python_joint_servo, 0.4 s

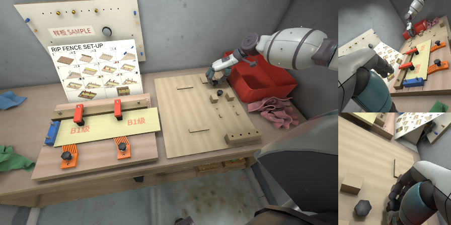R joints 71 80 -76 83 125 -52 -73, 604 -583 63, 1 0 -100, 56 83 1, 24, tips 22 36 153, 34 80 154, 9 81 154. L joints 84 77 -74 79 144 -74 -87, 636 511 242, 9 -33 -94, -22 91 -35, 119, tips 21 14 152, 30 -130 154, 6 -130 154. Torso joints 529. Base. Head -27 54. Camera 143 -34 655, 53 -27 -81, -46 -89 0
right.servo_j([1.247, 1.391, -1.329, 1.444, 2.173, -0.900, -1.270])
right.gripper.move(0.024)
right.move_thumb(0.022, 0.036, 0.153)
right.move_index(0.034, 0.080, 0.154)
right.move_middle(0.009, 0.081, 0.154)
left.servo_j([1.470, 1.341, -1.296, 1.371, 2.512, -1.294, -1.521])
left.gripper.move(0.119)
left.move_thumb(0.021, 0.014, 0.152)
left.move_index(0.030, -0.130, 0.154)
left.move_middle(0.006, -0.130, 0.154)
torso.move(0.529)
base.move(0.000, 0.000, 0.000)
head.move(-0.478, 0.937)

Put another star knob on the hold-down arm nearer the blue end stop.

right.servo_j([1.352, 1.373, -1.356, 1.568, 2.079, -0.936, -1.129])
right.gripper.move(0.009)
right.move_thumb(0.023, 0.047, 0.150)
right.move_index(0.033, 0.074, 0.152)
right.move_middle(0.009, 0.075, 0.152)
left.servo_j([1.471, 1.340, -1.295, 1.368, 2.512, -1.295, -1.522])
head.move(-0.477, 0.937)
